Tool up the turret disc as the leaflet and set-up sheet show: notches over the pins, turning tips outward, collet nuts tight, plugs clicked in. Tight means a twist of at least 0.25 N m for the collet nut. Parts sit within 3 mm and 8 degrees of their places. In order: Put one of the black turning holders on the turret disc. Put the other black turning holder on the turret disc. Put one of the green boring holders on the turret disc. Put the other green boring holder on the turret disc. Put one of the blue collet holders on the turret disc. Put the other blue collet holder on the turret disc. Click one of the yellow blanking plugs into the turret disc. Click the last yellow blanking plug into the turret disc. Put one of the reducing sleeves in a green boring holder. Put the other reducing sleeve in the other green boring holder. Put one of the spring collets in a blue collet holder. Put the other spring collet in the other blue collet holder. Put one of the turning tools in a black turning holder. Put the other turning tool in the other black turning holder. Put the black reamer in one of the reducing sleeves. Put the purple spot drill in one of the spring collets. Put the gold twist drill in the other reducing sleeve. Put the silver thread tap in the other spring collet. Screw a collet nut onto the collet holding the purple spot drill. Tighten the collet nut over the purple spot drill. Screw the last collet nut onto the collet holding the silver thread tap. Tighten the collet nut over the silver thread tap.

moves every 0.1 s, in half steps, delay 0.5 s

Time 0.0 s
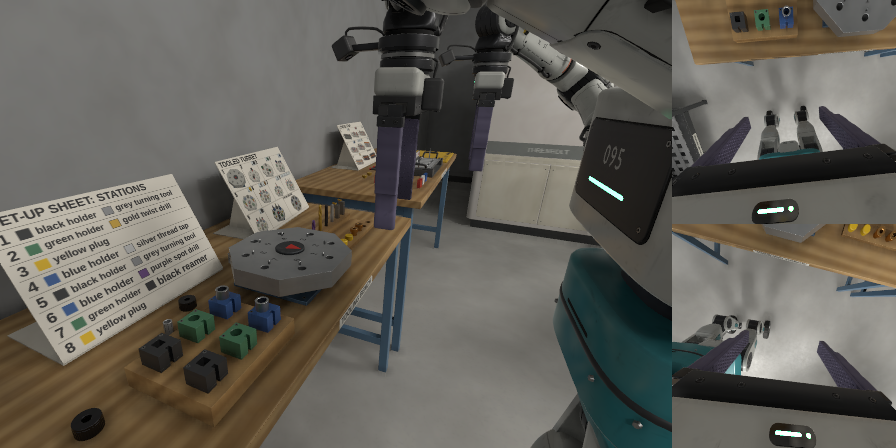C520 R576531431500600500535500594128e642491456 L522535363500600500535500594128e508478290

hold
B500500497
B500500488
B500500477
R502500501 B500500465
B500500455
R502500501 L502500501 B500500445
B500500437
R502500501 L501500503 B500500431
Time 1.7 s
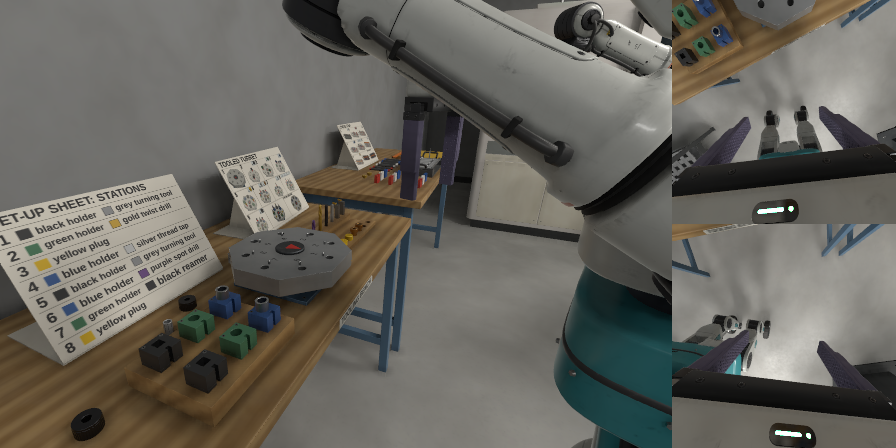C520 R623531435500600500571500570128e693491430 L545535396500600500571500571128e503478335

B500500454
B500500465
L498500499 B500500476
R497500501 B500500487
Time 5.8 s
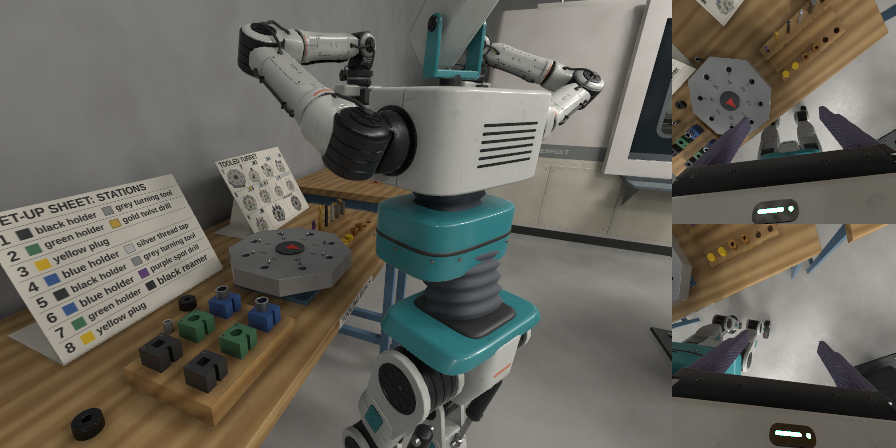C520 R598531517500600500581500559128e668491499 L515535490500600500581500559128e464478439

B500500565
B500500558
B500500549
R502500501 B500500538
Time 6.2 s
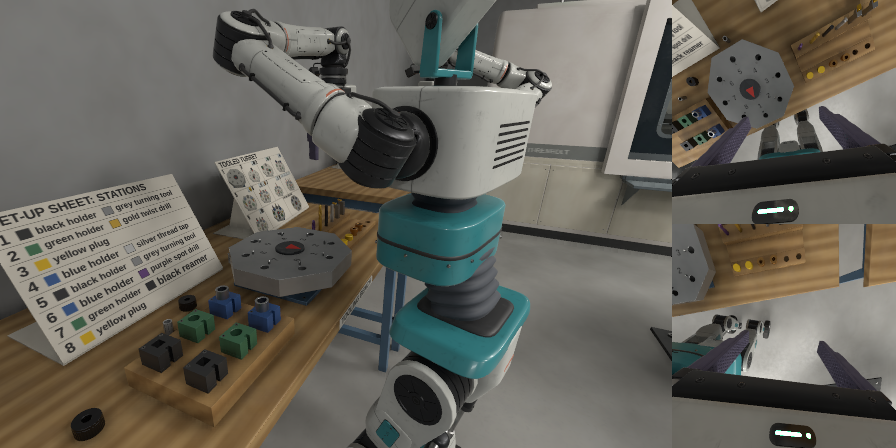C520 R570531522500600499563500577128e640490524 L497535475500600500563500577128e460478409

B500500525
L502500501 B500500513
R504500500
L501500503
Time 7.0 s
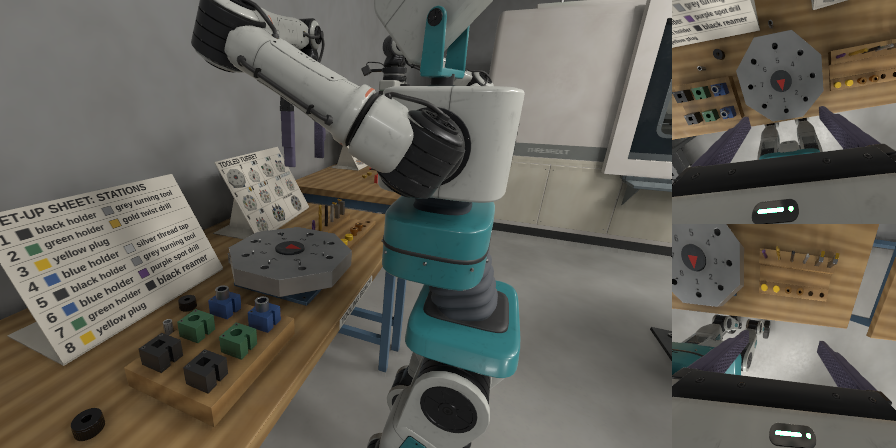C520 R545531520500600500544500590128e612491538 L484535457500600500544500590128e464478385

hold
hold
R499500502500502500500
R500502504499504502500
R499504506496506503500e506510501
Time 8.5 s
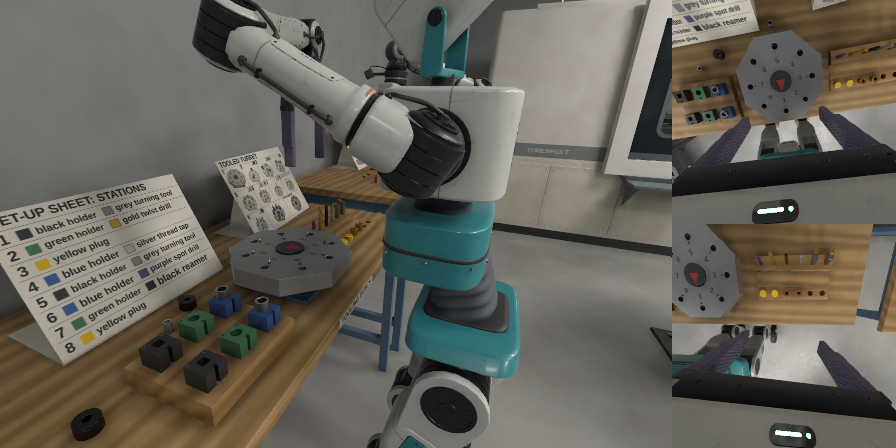C520 R544534524495600494557508582128e616498538 L484535457500600500544500590128e464478386

R474524508491516505500e489532510
R471524504492514503500e482530514
R470526503491514500500e479530512
R466524502493514501500e474528512
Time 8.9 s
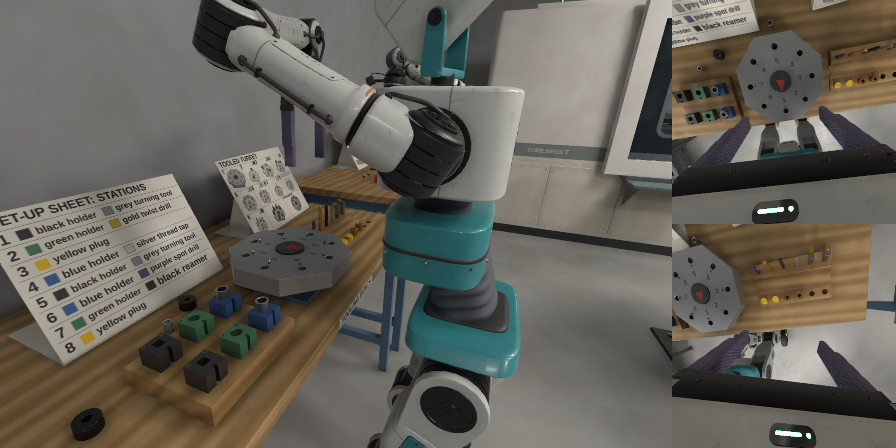C520 R542538526490599488567516572128e616505540 L484535457500600500544500590128e464478386

R464524501496512500500e472520513 Le501500498
R462520500496510498500e468514511
R458518500499510497500e463506513 Le502498501
R461518497502508496500e463502513
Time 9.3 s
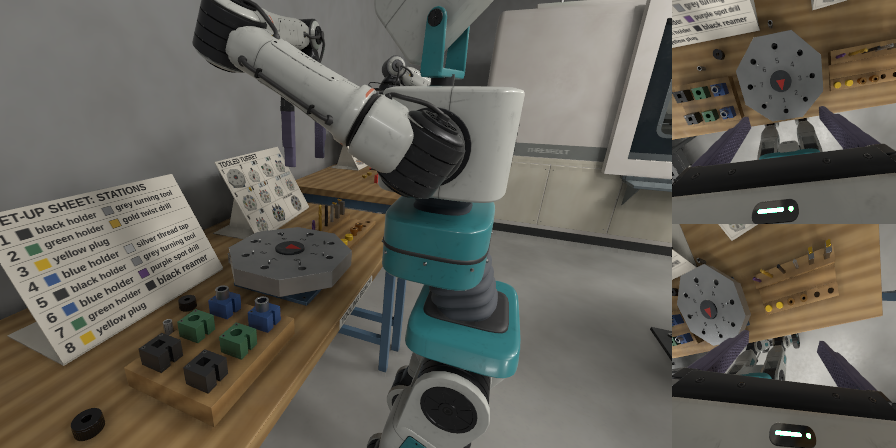C520 R536544528486597482575523562128e612512542 L484535457500600500544500590128e464478386

R465516499504508497500e466498510 Le500502500
R469514501504508495500e467492509 Le500500500
R471510504506508496500e468488507 Le500502500
R473508505507506494500e469486505
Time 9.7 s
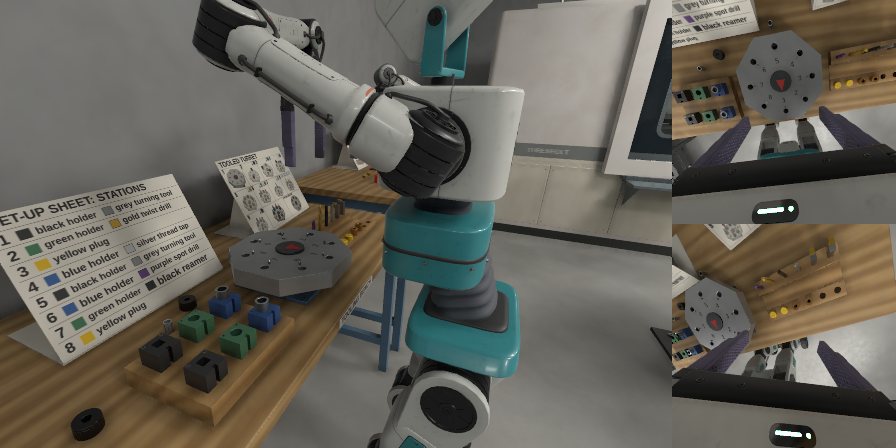C520 R528548528485597479580524554128e605516545 L484535457500600500544500590128e464477386

R475506506509506495500e471482504
R479504508511506496500e477478502
R482502509508506497500e479480501
R486500511508506497500e484484501
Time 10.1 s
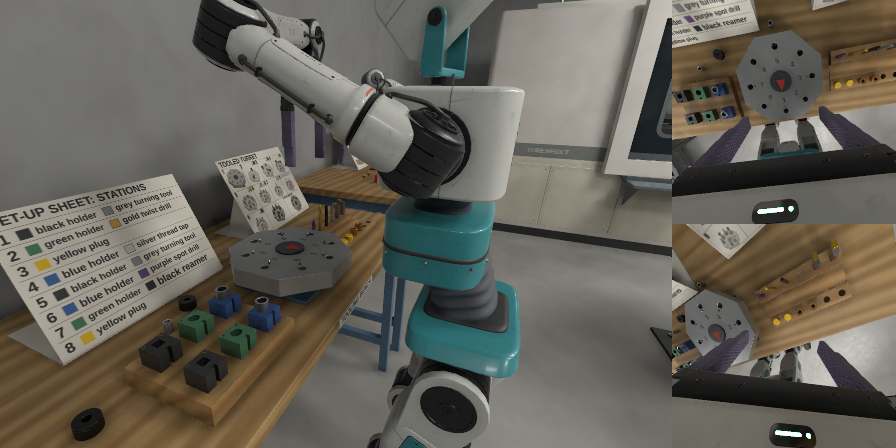C520 R522551528487598482584520550128e599515547 L484535457500600500544500590128e464478386

R489500510508506497500e487482500
R491500509508506497500e491484500
R492498507507504499500e491490500
R496498505504502500500e494492499
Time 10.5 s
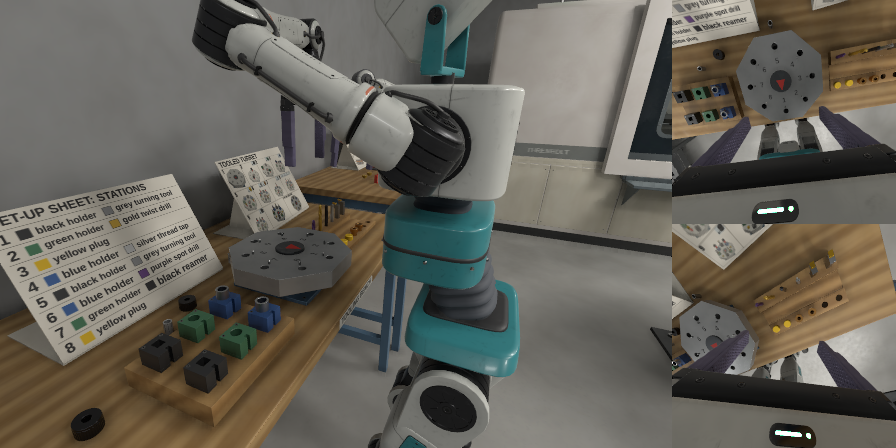C520 R516553529490599489587514547128e593511548 L484535457500600500544500590128e464477386

R498500504503502499500e498492499
Re498494499
hold
hold
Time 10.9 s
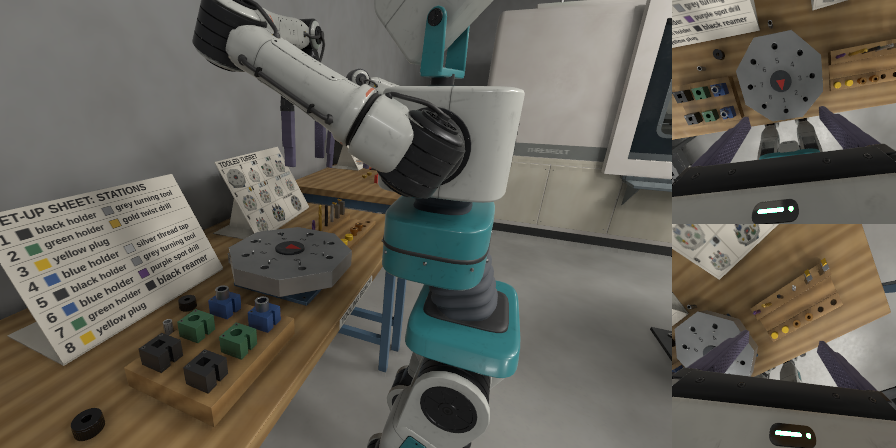C520 R513553531492600496590509543128e589507548 L484535457500600500544500590128e464478386

L476526466512482494460
L451550430523462489460
L438558411521454488460
L440558412509454491460
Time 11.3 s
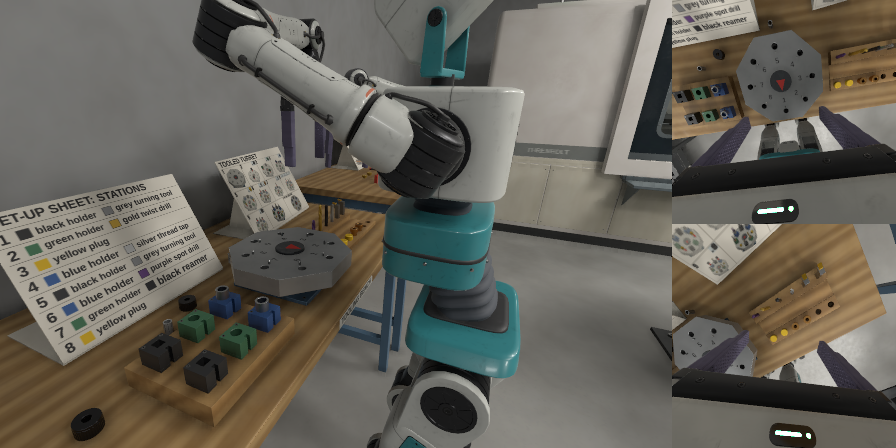C520 R513553532493600498590507543128e588506548 L484535457500600500544500590128e464478386

L444560413494452495461e493530408
L441560410485452499500e502518430
L438558406481454502500
L439558405480454504500
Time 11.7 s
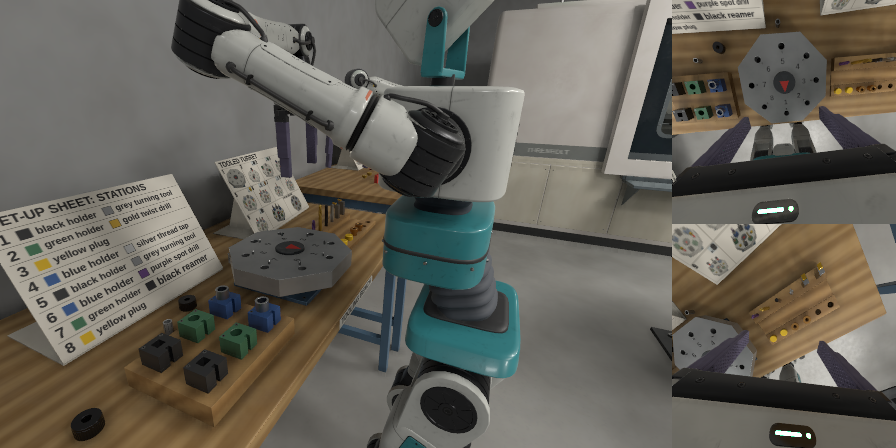C520 R513553532493600498590508543128e589506548 L477542448504599511527488596113e456485364

L440558407486452502500
L441558410493452501500
L441558410497452501500e523532424
L443558411499454502500e528530427
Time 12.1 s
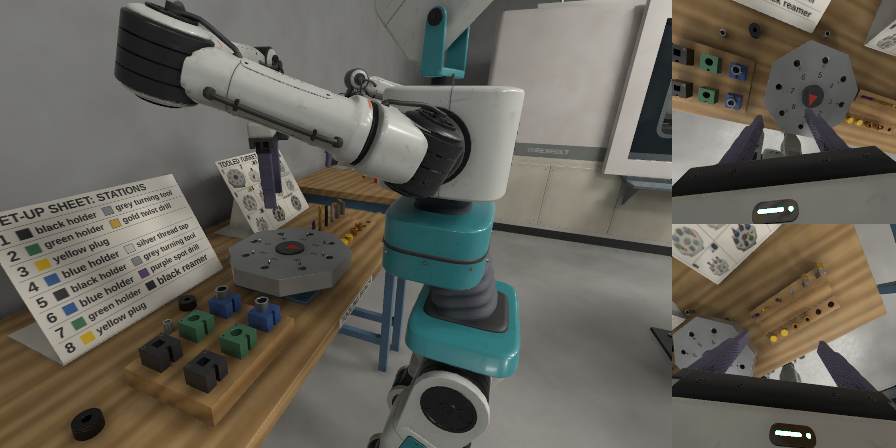C520 R513553532493600498590508543128e589506548 L465555428503600508491492599063e456491346

L442558413499454502500
L442558413497452501500
L440560412498452499500
L440560412500454500500
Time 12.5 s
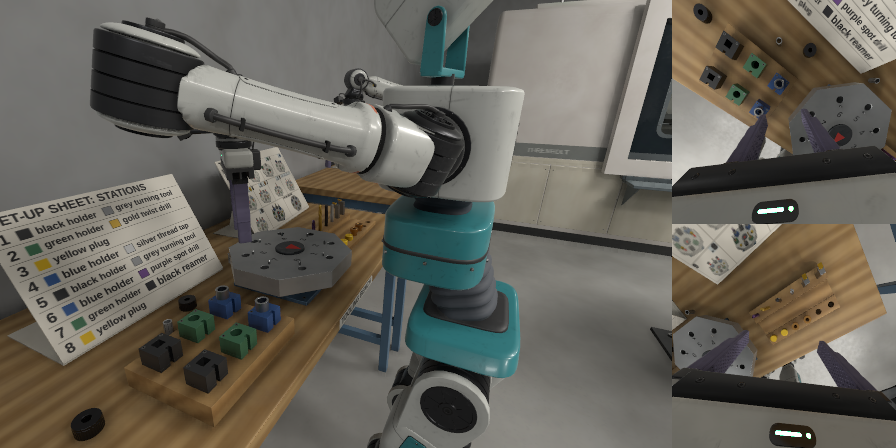C520 R513553532493600498590508543128e589506548 L452568407501600501456500590063e460499330

L443564415499456502500
L449562425499462502500
L470538455499478502500
L490512484499492502500
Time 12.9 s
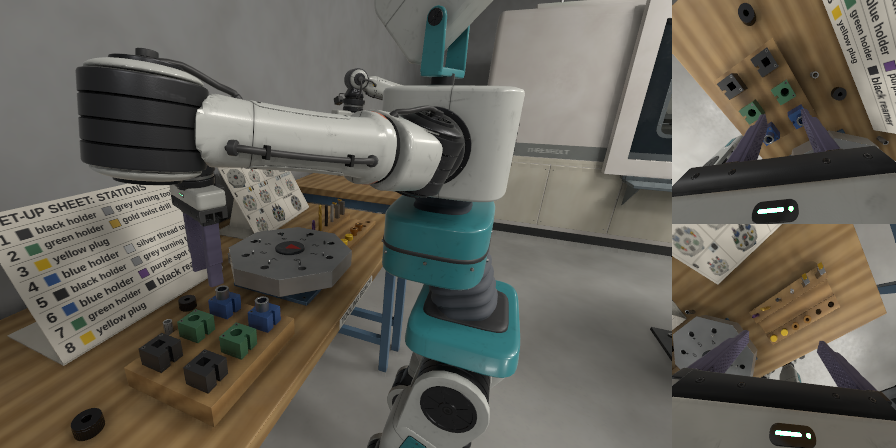C520 R513553532493600498590508543128e589506548 L439581388501600500427500568063e466507317

hold
hold
hold
hold
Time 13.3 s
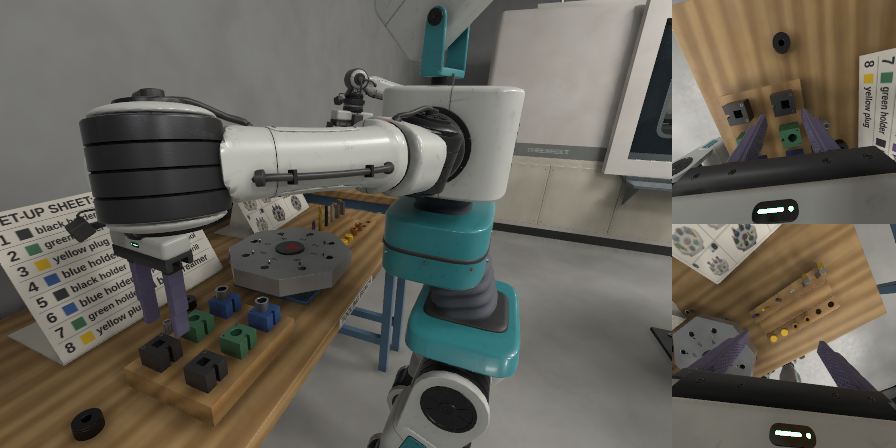C520 R513553532493600498590508543128e589506548 L429594372501600500411501545063e470511311

hold
L501498503
hold
hold
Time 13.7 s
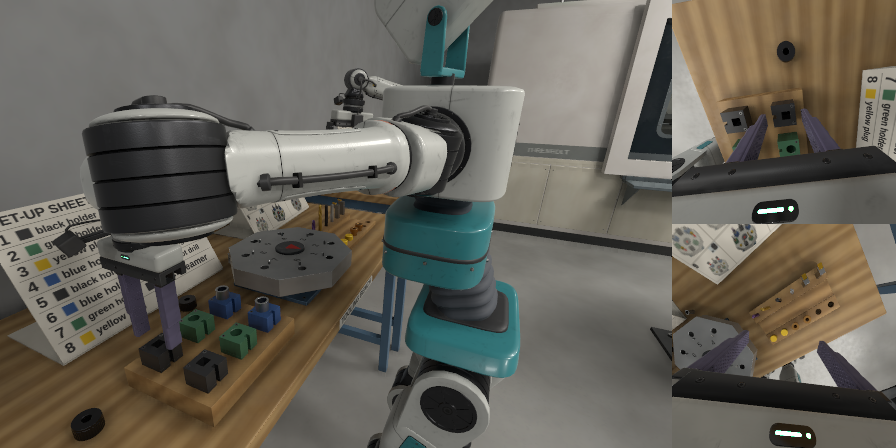C520 R513553532493600498590507543128e589506548 L427595370500600500409500541063e471512310

hold
L500524500
L500544500e495502506
L500544500
L498532499
L501518498
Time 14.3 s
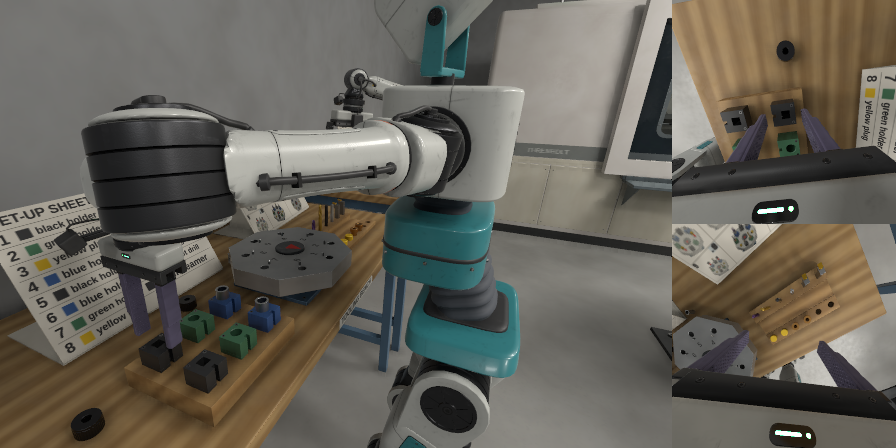C520 R513553532493600498590507543128e589506548 L428595370500600500409500541063e471512310

L500506500
hold
L500500500500500500460
L500500500500500500460
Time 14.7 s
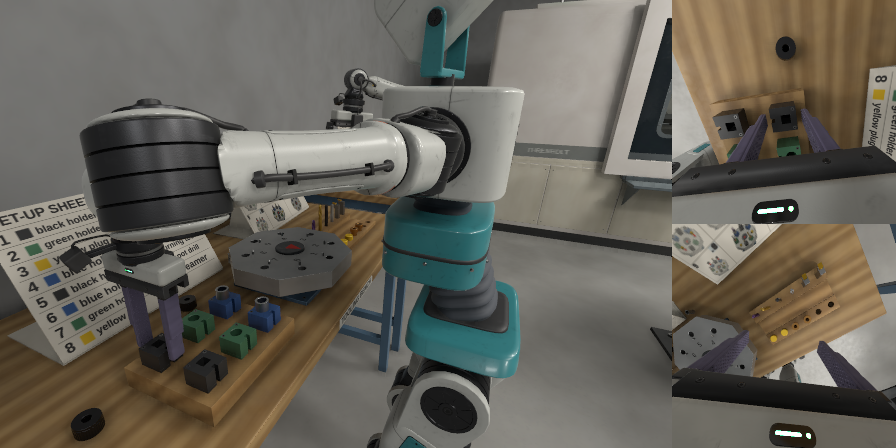C520 R513553532493600498590507543128e589506548 L427603370500600500409500542063e469513312

L500500500500500500460
L500500500500500500460
L500500500500500500490
L500500500500500500490
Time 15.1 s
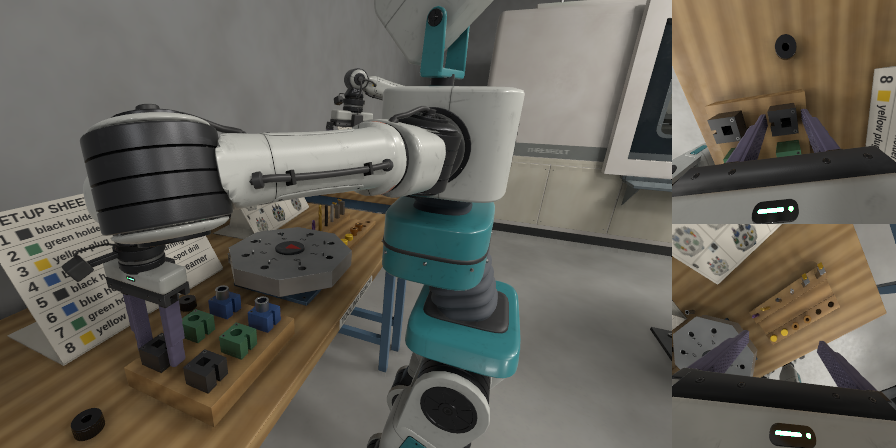C520 R513553532493600498590507543128e589506548 L427604370500600500409500542063e469513312

L500500500500500500490
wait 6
L499500497
hold
hold
hold
L500452500
L500412500
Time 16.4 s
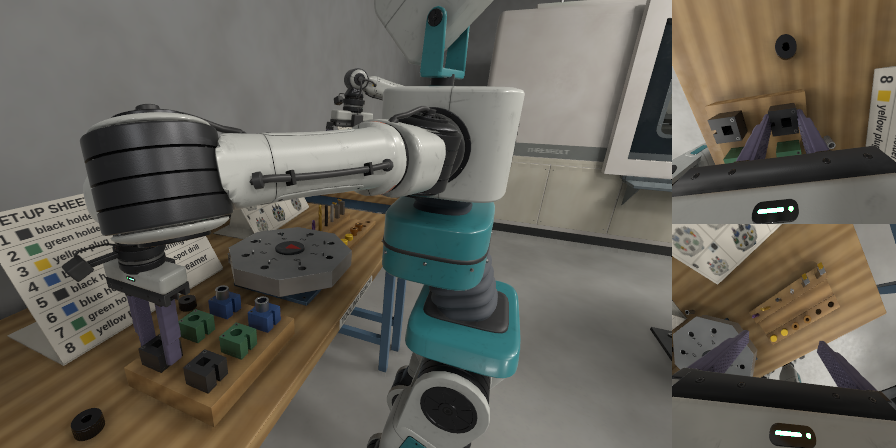C520 R513553532493600498590507543128e589506548 L428604370500600500409500542046e469513312

L500428500
L500470500
hold
hold
hold
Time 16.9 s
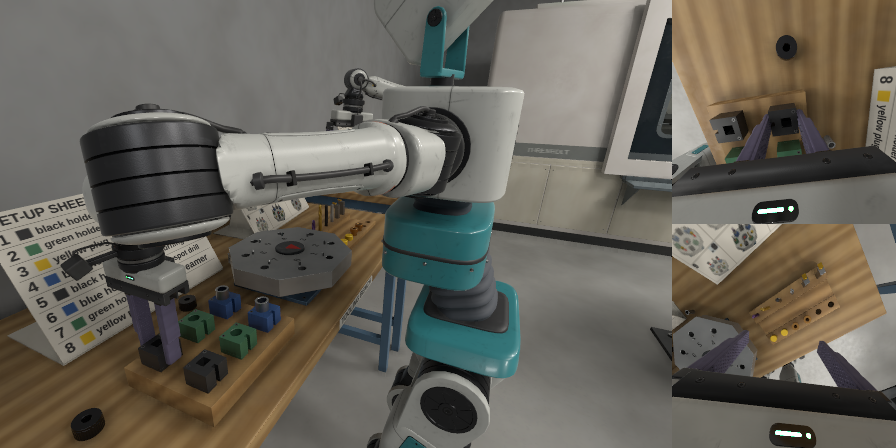C520 R512553532493600498590507543128e588506548 L427598370500600500409500541046e471511310

hold
L499496502
L499494502
hold
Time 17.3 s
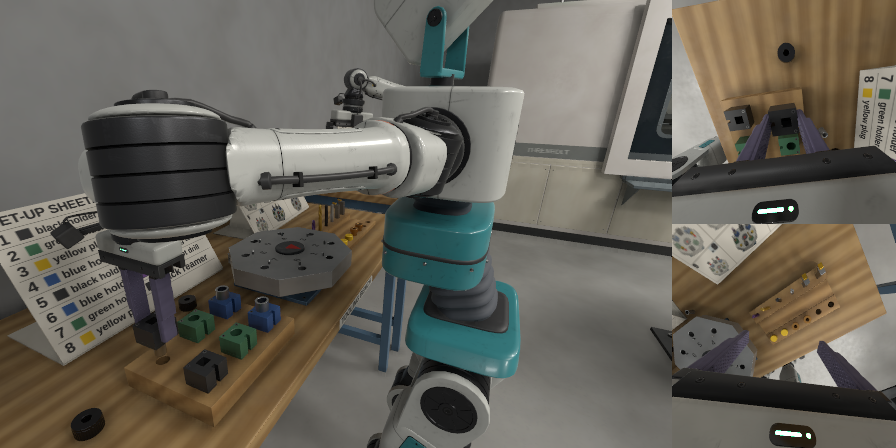C520 R513553532493600498590507543128e588506548 L428592369500600500409500541046e471511310

hold
hold
L506460529
L512428559
L516432587e467464546
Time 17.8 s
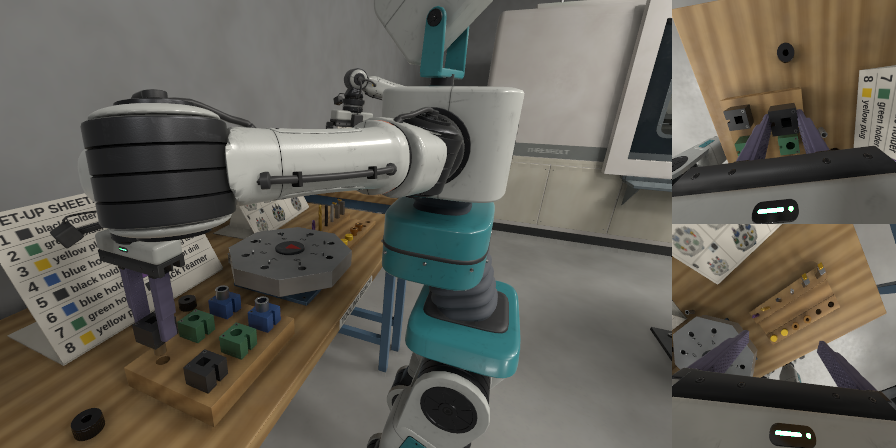C520 R513553532493600498590507543128e588506548 L427592370500600500409500541046e471511310

L520460602
L521478610
L522488612
L521492614
L519494613e468484591
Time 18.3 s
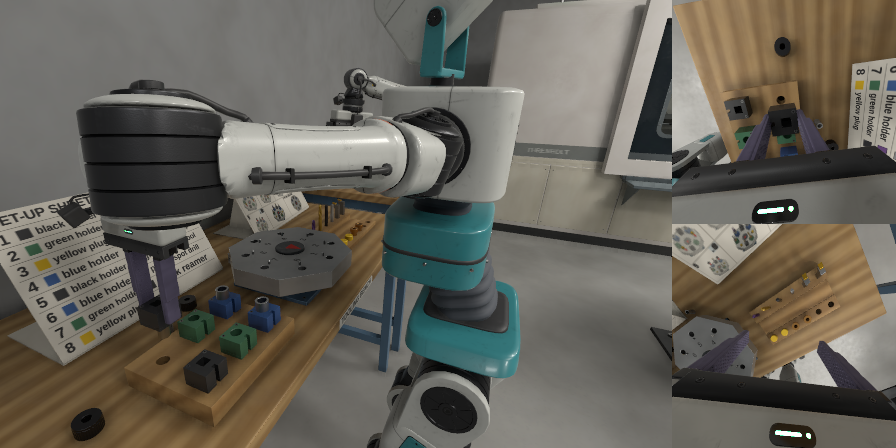C520 R513552532493600498590507543128e588506548 L428584376500600500409500541046e469508313

L522494612e474486596
L522494612e481488600
L522494612
L520494611
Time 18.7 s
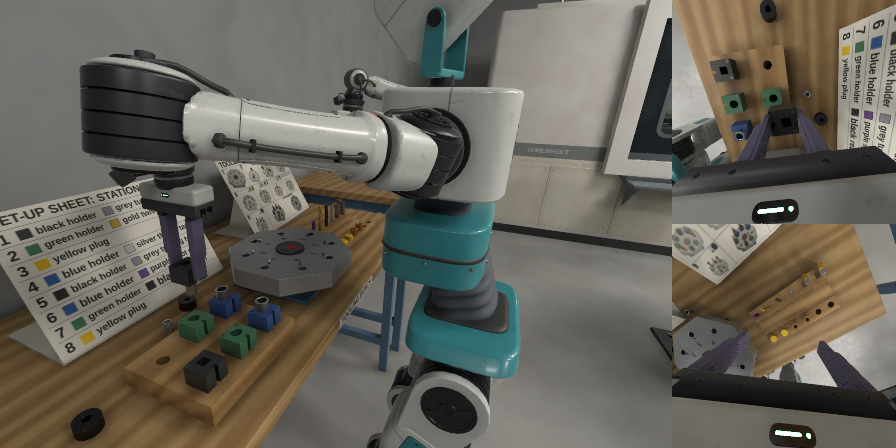C520 R513553532493600498590507543128e588506548 L433579402500600499409501541046e457502335

L520496611
L520496611
L522496612
L521500610
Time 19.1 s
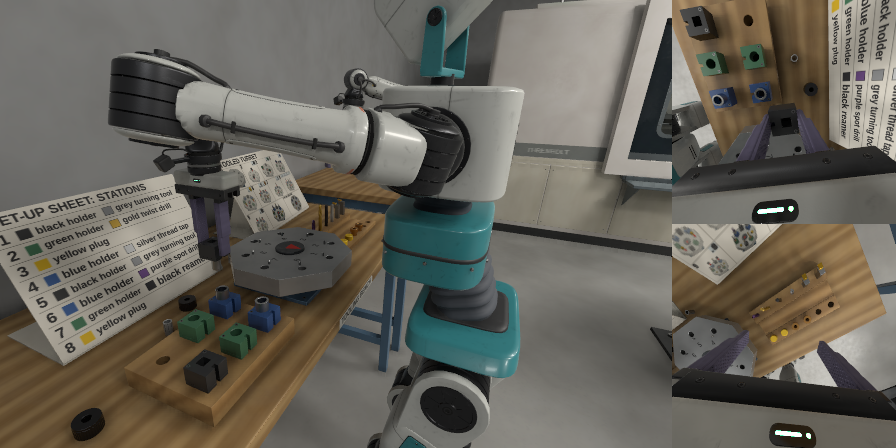C520 R513553532493600498590507543128e588506548 L437579427500600499409501541046e452500358

L519514604
L516526592
L507518554
L499504517
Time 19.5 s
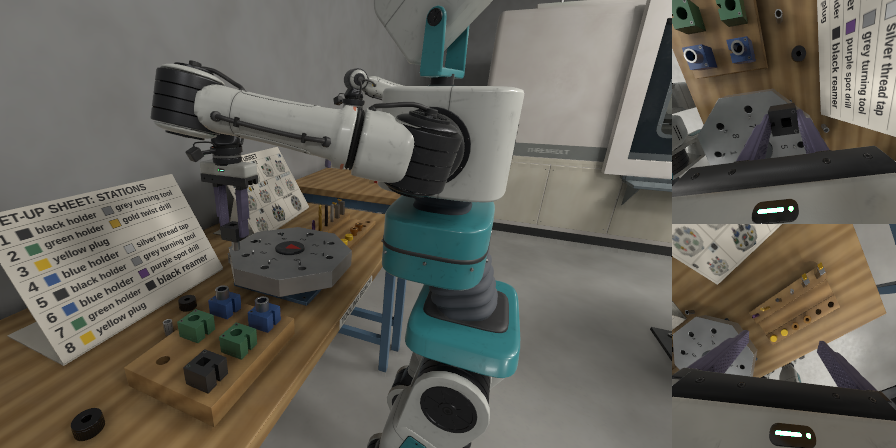C520 R513553532493600498590507543128e588506548 L442578452501600499409501541046e454502382

L495496497
hold
hold
hold
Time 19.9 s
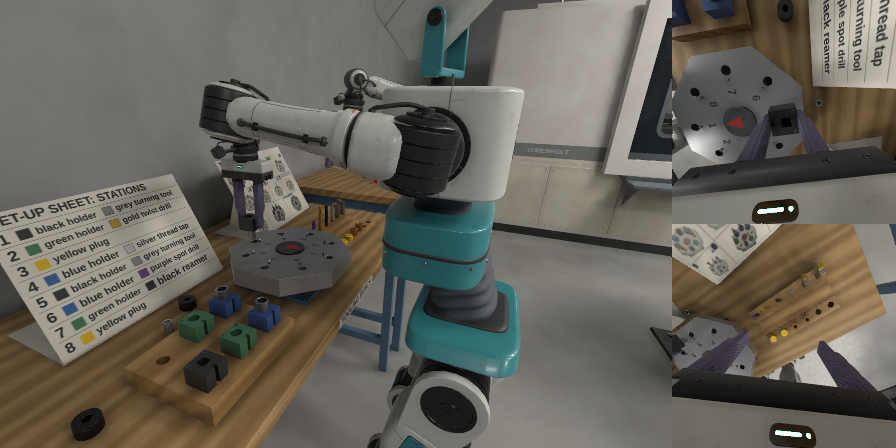C520 R513553532493600498590507543128e589506548 L446583474501600499409501541046e461507401

hold
L498496499
L498496499
hold
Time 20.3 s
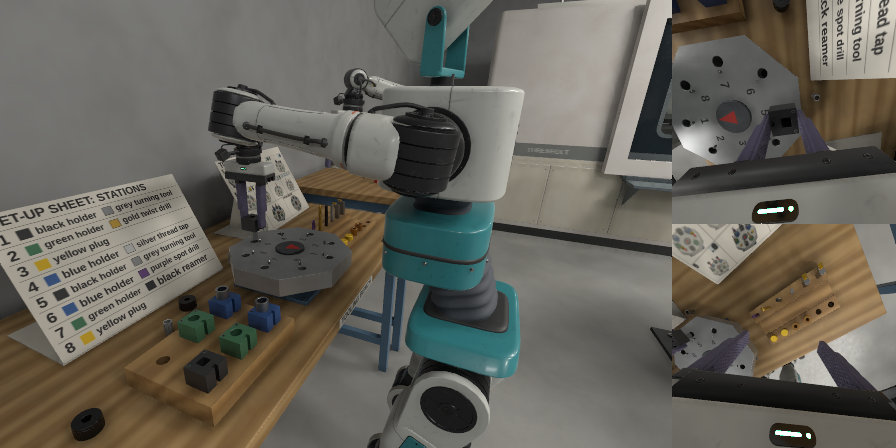C520 R513553532493600498590507543128e589506548 L446583474500600500409500541046e460507401

L501496498
hold
L500502500
L499516502502500501500
L501520503
